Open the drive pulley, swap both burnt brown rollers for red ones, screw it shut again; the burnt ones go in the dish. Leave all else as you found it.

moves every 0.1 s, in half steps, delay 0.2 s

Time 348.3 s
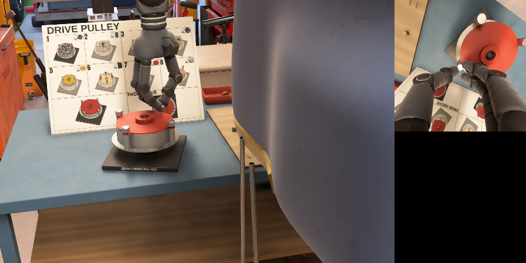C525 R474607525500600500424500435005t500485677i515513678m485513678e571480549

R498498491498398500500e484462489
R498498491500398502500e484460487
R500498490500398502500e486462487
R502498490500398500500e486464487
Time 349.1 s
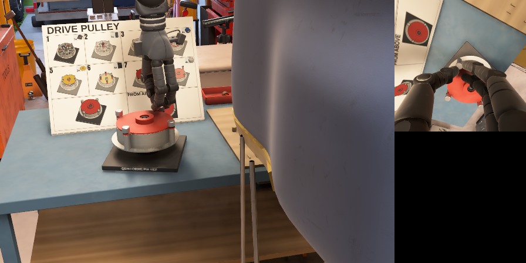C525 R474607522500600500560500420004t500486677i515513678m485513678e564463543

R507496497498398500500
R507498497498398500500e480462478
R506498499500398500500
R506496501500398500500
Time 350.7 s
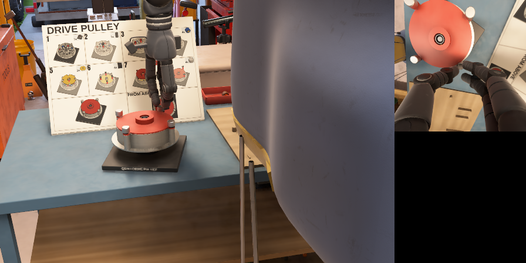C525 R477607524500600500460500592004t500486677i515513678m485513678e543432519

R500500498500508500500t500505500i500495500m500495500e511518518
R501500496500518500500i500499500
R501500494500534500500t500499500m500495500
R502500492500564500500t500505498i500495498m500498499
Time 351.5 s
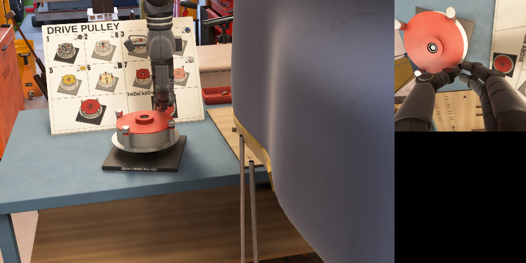C525 R478607524500600500504500600000t500490676i515511678m485507677e550437526

R496502489502606498500t500505498m500498499
R496502489502604498500t500505498i500493498m500498499
R496502491500604500500
R493502493500606500500t500507497i500492497m500497499e519550528
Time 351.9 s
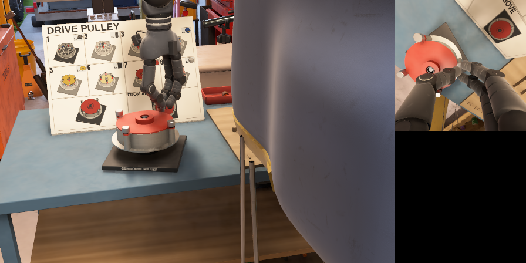C525 R477607522500600500572500570000t500492675i515510678m485506677e556445533

R493502493500606498500e512550523
R493504494500604498500t500509496i500491496m500496498e514552523
R493502496500604500500e518554524
R493502496500604500500e514552521
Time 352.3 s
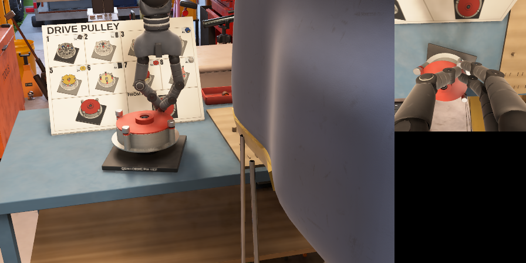C525 R476607522500600500600500501000t500491675i515510678m485505676e560454539

R494504499500606500500t500511495i500490496m500495498e513554519
R494504499500606498500
R496502501500604498500t500512494i500488495m500495498
R498502502500604500500
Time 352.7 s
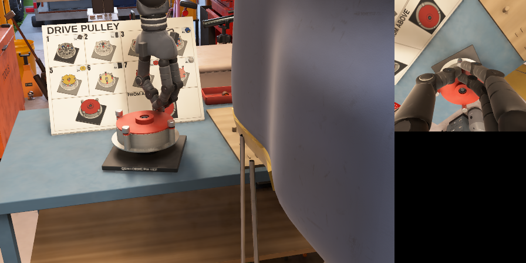C525 R474607522499600500573500432000t500491675i515510678m485504676e564463543

R498504502500606500500e517548516
R500504502500606500500
R502502502500604498500
R504502503500604498500e514548511
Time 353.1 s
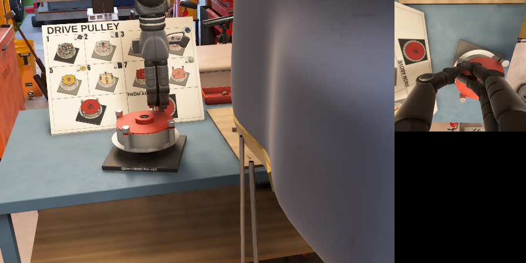C525 R473607524500600500505500400000t500491675i515510678m485504676e568473547

R504504503502606498500
R506502501502606500500e516542509
R506502499500604500500
R506504499500600498500
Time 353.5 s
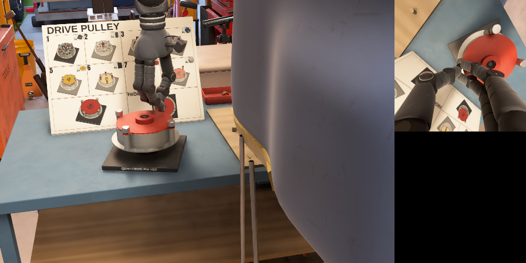C525 R474607525500600500435500424000t500491675i515510678m485504676e571482549

R507504497500600498500e511538506
R507502495502600498500
R507502495502600498500
R507504493500600498500
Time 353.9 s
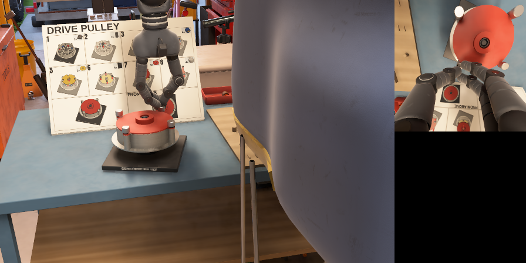C525 R475607526500600500401500488000t500492675i515510678m485504676e574489551

R507504493500598500500e511536504
R506504493500568500500e504522503
R501502494500530498500
hold
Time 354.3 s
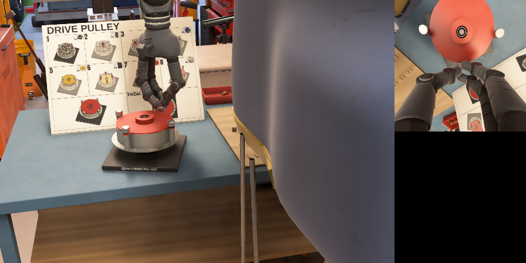C525 R477607526499600500418500557000t500492675i515510678m485504676e577496552

hold
R501502496500498500500t500512494m500495497e498496502
R501500496500492500500t500509496i500490496m500497499
R498500498500474500500t500501499i500496498m500503501
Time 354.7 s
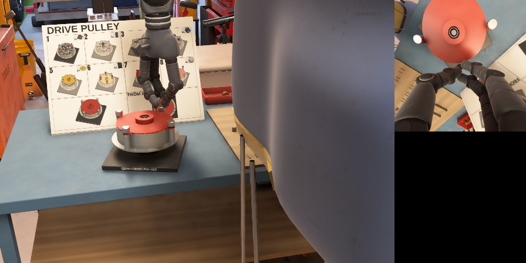C525 R477607526500600500426500567000t500492675i515511678m485504676e577497552

R496498497500452498500t500495501i500501499m500508502e488472498
R495498497500426498500t500493502i500502500m500508502
R493498496500408500500
R492498498498402500500t500497501e489470496
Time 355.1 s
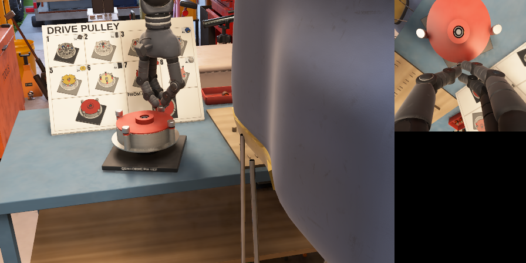C525 R477607526500600500415500552000t500491675i515511678m485507676e576493551

R492498498500402500500e483464493
R491498494500400500500e483468493
R493498493500400500500e485472493
R493496493498400500500e482466490
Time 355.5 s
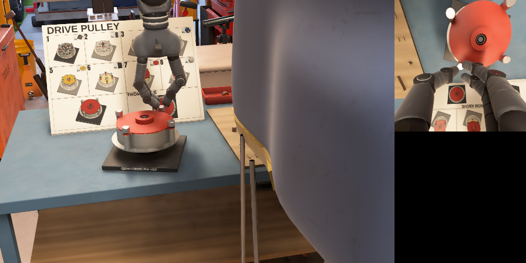C525 R475607526500600500401500486004t500486677i515513678m485512678e573486550

R493498493498398500500e484466491
R495498493500398500500e480464488
R496498491500398500500
R498498489500396502500
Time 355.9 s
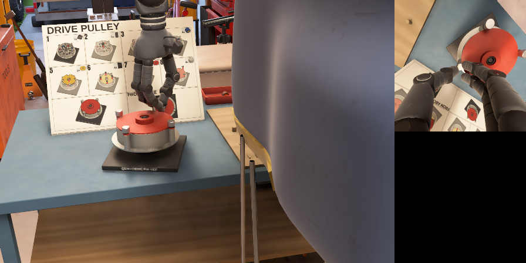C525 R474607525500600500437500422005t500485677i515513678m485512678e570478548

R500498490498396500500t500501499e484460487
R500498490498396500500e481456484
R500496490500396500500e483458484
R504498491500396500500e487462485
